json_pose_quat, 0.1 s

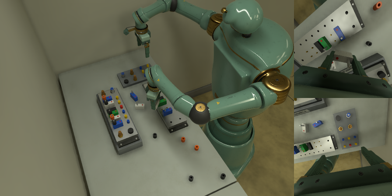R 463 -361 1032, 0 0 -100, 11 -99 0, 110. L 495 -39 925, 0 0 -100, 63 78 0, 51. Camera 722 759 1920, -15 -64 -75, -96 28 -5
{"right": {"position": [0.463, -0.361, 1.032], "rotation": [0.000, -0.998, -0.057, 0.000], "gripper": 0.110}, "left": {"position": [0.495, -0.039, 0.925], "rotation": [0.000, 0.335, 0.942, -0.001], "gripper": 0.051}}

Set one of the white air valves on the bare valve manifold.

{"left": {"position": [0.480, -0.046, 0.924], "rotation": [0.000, 0.415, 0.910, -0.001], "gripper": 0.041}}
